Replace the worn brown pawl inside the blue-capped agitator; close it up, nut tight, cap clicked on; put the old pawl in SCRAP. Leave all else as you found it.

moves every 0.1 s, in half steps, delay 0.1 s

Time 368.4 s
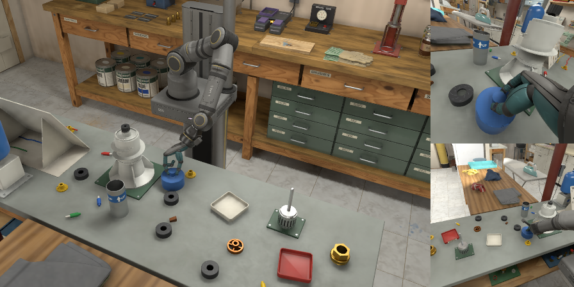C537 R467738530498586450400500504008t513524604i513553605m505537560e513643606

Rt502518494i503482493m500500497
Rt501512497i501487496
Rt501507499i500492498m500500497
hold
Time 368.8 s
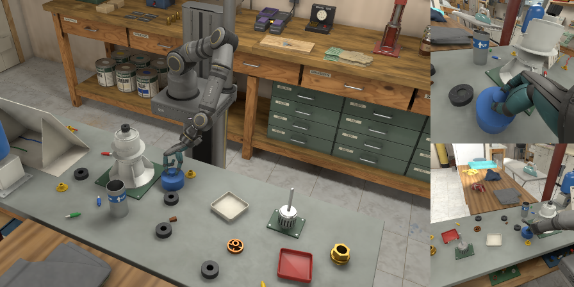C537 R466738530498586450400500504009t513524604i513553605m505537557e513643606

Rm500500497
Rt502508498
R498494501
R497470499m500501498e495482513
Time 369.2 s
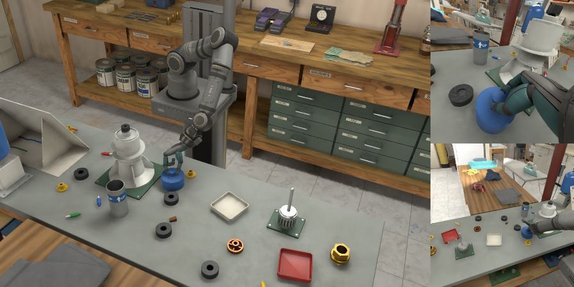C537 R467738530498586450400500504009t513523605i513553605m505537554e513642606

R497438499e485460526
R492404501500506500500
R489382505500512500500
R483370505500520500500t500509498i501490497
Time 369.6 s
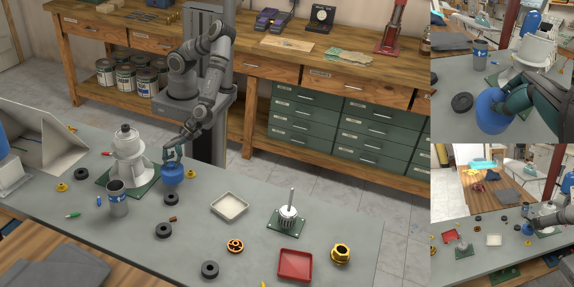C537 R466725530497586450400500506010t514523604i513553605m505538553e509634611

R477366507500526500500t500511497i501488496
R474364506500530500500t500513496i502486495
R473364507500532500500t501515496i503485495
R471366508500534500500t502516495i503483494
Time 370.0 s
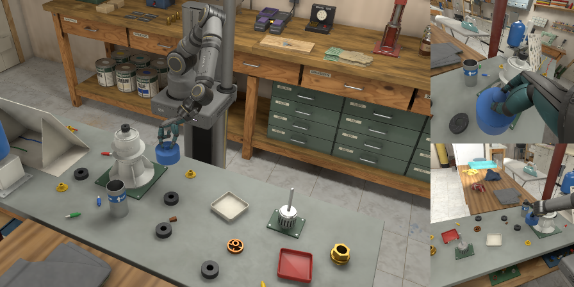C537 R462702531489586451402500522009t513524604i513553605m505538553e500623618

R468368507500534500500t502518494i503482493
R459370510500536500500
R447376513500538500500
R425394518500540500500
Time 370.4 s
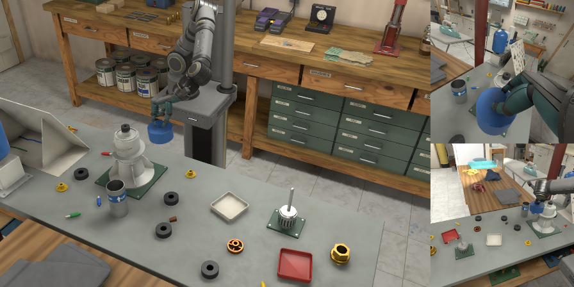C537 R456680533479586454409500541008t513524604i513553605m505538553e493619621

R406420524500542500500
R389462529500540500500
R382500529500536500500
R392534527500530500500
